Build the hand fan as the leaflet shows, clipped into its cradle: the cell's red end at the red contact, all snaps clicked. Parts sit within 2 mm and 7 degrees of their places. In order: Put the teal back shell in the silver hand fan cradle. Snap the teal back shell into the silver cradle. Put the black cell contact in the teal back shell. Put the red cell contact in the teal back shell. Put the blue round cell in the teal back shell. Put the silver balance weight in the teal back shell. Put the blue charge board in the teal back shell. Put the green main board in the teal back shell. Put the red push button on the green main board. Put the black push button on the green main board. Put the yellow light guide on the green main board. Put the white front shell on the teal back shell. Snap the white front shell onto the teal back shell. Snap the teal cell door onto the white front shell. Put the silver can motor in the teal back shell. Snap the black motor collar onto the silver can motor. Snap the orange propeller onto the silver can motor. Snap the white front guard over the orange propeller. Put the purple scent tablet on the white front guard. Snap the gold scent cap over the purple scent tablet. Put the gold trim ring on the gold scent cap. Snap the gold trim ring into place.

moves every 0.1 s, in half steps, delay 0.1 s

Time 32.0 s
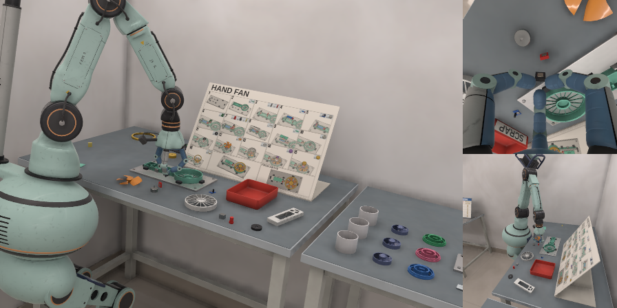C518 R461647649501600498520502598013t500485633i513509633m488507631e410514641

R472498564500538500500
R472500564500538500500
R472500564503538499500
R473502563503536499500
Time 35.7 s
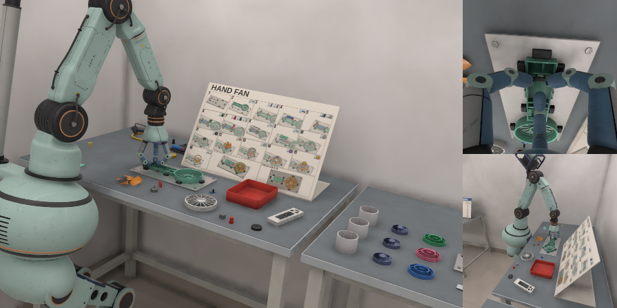C518 R446654685502600496583500556022t500481633i517510633m484509632e410518655

R500496500
R500490500
R500484500
R500478500
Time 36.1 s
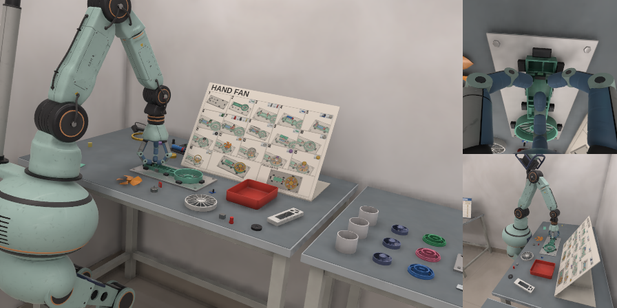C518 R446653685502600496583500556022t500481632i517510633m484510632e409518654

R500474500
R500480500
R500490500
hold
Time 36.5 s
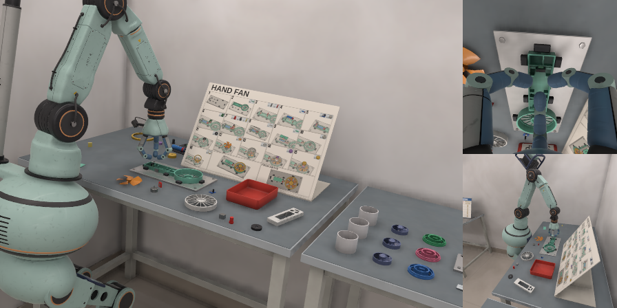C518 R446648685502600496583500555022t500481632i517510633m484510632e407516652

hold
hold
R502494494500496500500
R505488487499488502500t500499500i501500499m499501500
R508486477499480502500
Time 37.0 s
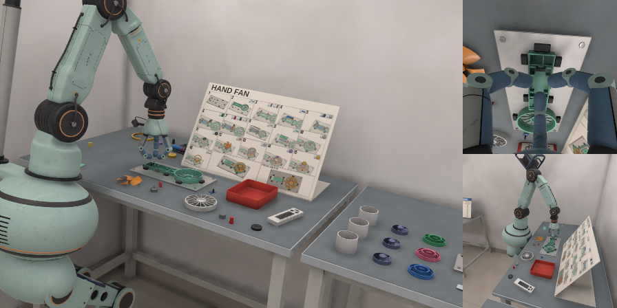C518 R446648685502600496583500556022t500481632i517510633m484510632e406515651

R511490470502474501500i501500500
R511494464502468501500m499500500
R512496460499464502500
R515496459499464502500
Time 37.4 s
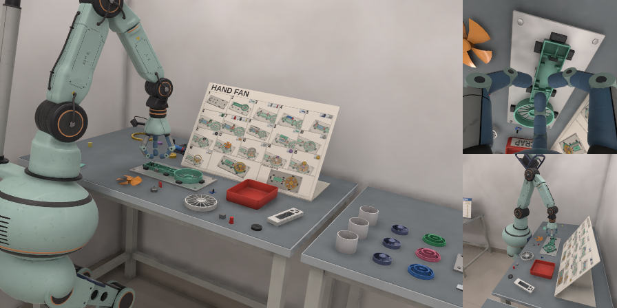C518 R448645679502600497571501571024t500480632i518510632m483510632e405514647

R514498456499464502500
R514500456500464500500
R513502458500464500500
R514502456500464500500
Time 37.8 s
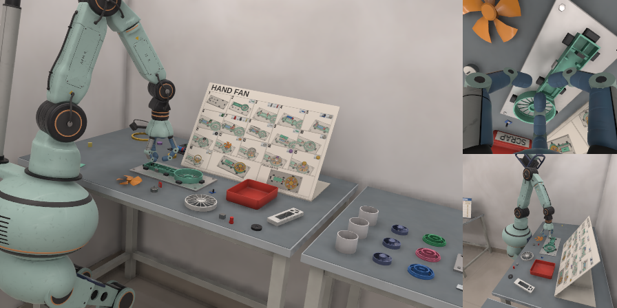C518 R451645670501600498549501587025t500480632i518510633m482510632e404513645

R516504457500466500500
R516506457499464502500
R513506458499464502500
R513508458500464500500
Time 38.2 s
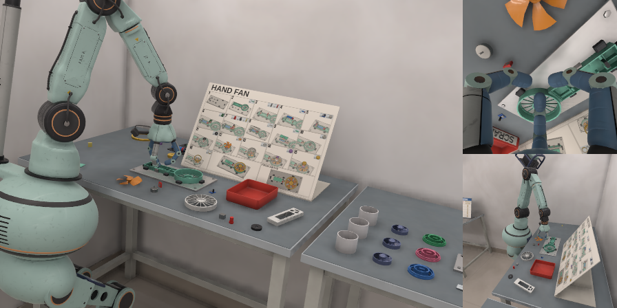C518 R454646660501600499524501597025t500480632i518510633m482510632e405513643

R512510460500464500500
R512510466500468500500
R511512470500472500500
R507514479500480500500
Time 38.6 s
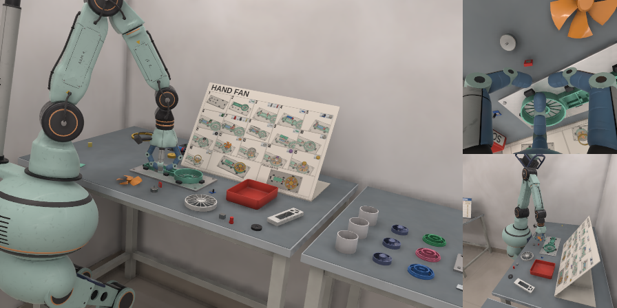C518 R456648652500600500498500600025t500480632i518510633m482510632e408513642

R505514487500488500500
hold
R501504498
hold
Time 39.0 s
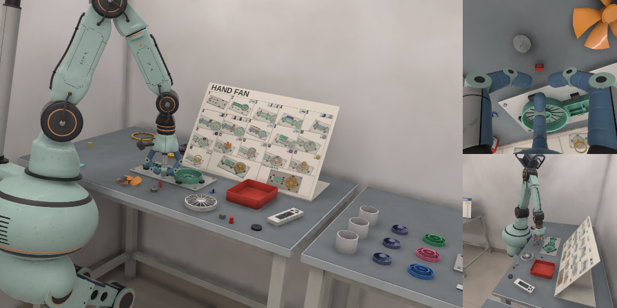C518 R458650649500600500488500599025t500480632i518510633m482510632e411514642

hold
R499510497500502500500
R499520497500506500500
R501522498
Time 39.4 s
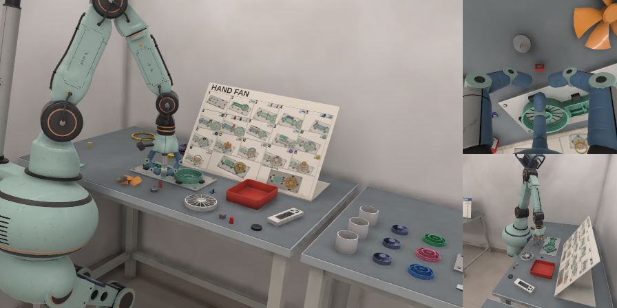C518 R457651648500600500489500599025t500480632i518510633m482510632e412514642

R500520500500502500500
R500516500
R500512500
R500508500
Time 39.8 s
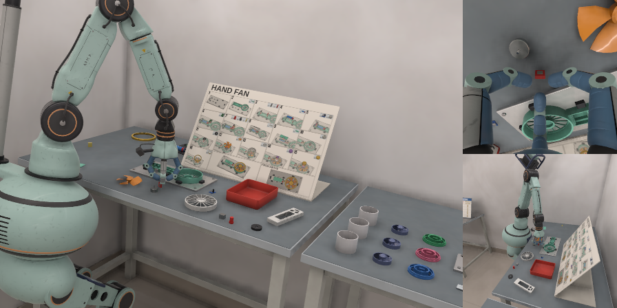C518 R457655648500600500491500600025t500480632i518510633m482510632e416516644

R500504500
R500502500
hold
Rt500505500i496497500m504498500
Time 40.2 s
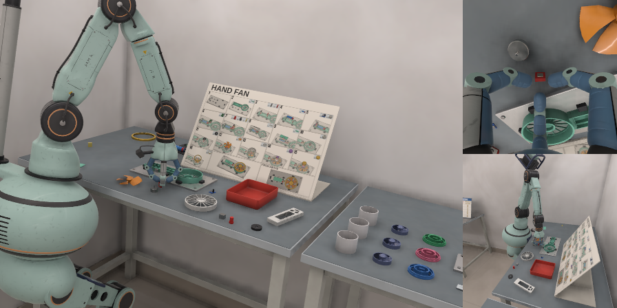C518 R457657648500600500491500600025t500480632i518510633m482510632e417517644

hold
Ri495497500m504498500
Rt500504500i496498500m504497500
Rt500501499i497499498m502499499
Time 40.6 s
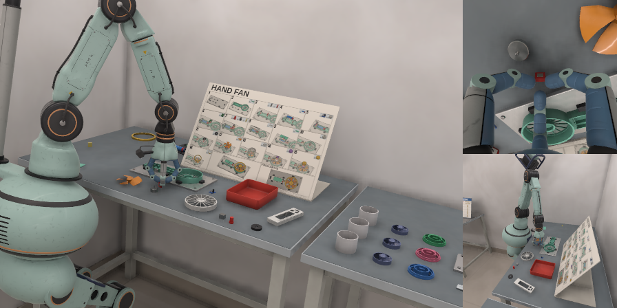C518 R457657648500600500491500600016t500484633i514508633m486508632e417517644

hold
hold
Ri499498499
Ri500498499
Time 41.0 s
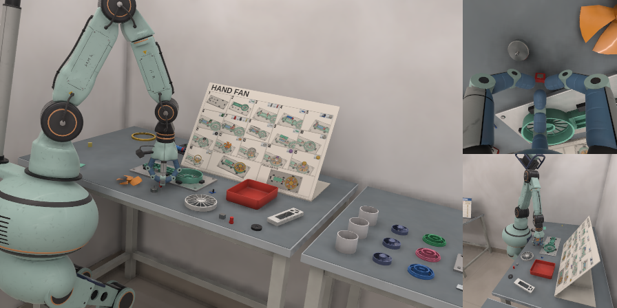C518 R457657648500600500491500600014t500484632i513509632m488507631e417517644

hold
R500498500
R500496500
R500492500
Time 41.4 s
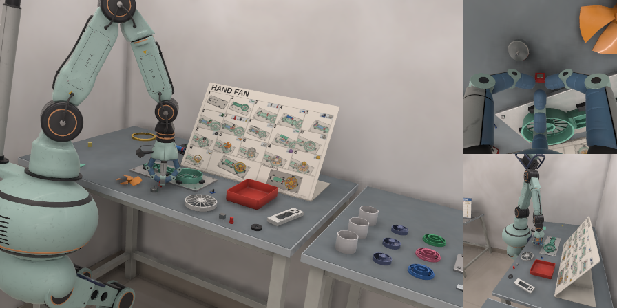C518 R457656648500600500491500600015t500484632i514508632m488507631e417517644

R500488500
R500484500
R500480500
R500482500
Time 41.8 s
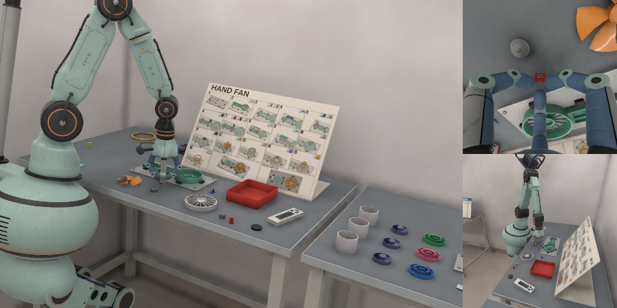C518 R457654648500600500491500600015t500484632i514508632m488507631e414516643

R500488500t500502499i499497499
R500494500
hold
hold
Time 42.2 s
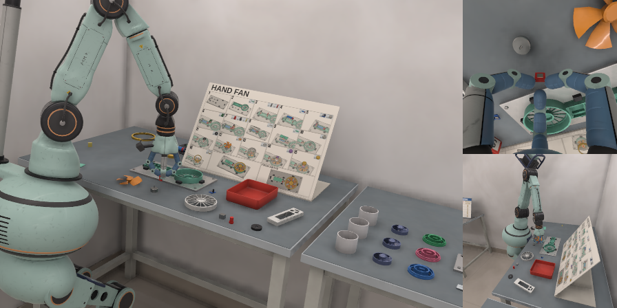C518 R458651648500600500491500600015t500484632i514508632m488507631e412515642

R501492504500506500500
R501486509500514500500
R500486517498520499500
R503488522498528499500
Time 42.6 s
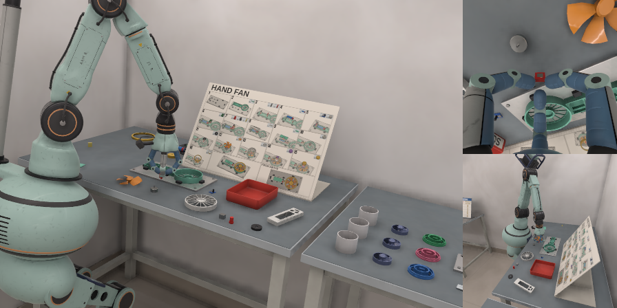C518 R458649649500600500498500600015t500484632i514508633m488507631e410514642

R504490529500532500500
R504492531500536500500
R503494533498536499500
R504494531499536497500
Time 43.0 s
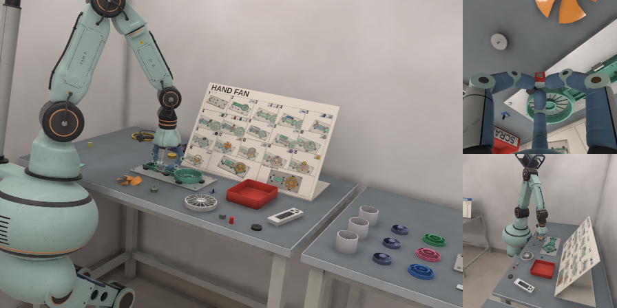C518 R458647656500600498523501597015t500484632i514508633m488507631e409514643

R503496533501536498500
R503498533501536498500
R505500534500536500500
R505500534500536500500
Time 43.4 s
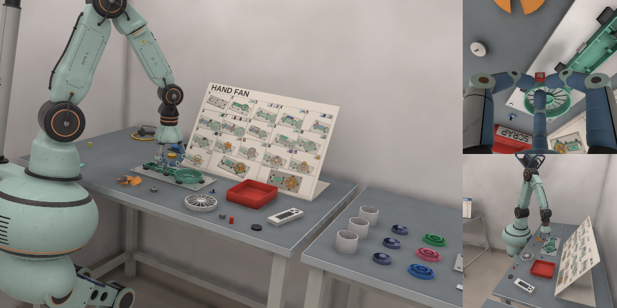C518 R459647663502600498548501588015t500484632i514508633m488507631e409514645

R505500534501536498500
R503502533501538498500
R504504531501536498500
R504506531501536498500
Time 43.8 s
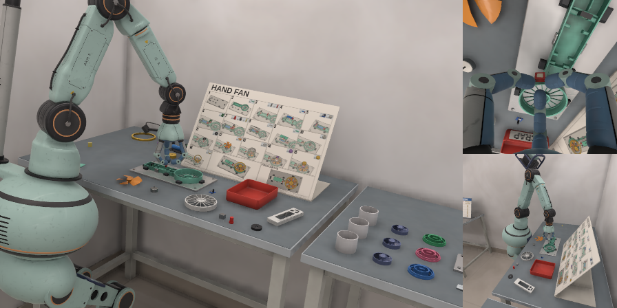C518 R460647670502600497570501571015t500484632i514508633m488507631e410515647

R503508527501532498500
R503510522501528498500
R501512515500520500500
R500512511500512500500
